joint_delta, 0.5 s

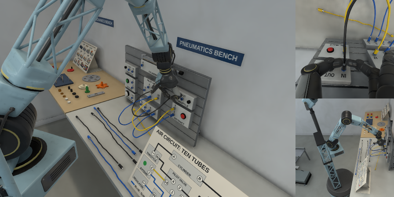R joints 52 31 30 110 -39 27 -53, 683 -338 288, 29 -18 -94, 53 85 0, 7, tips 0 -16 158, 30 118 163, 0 14 160, -30 120 161. Torso joints 603. Base. Camera -202 -471 769, 84 25 -49, 31 -95 5

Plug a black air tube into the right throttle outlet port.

R501501501499501502499509t500497500i500506495m500505500r500505496 B500500500
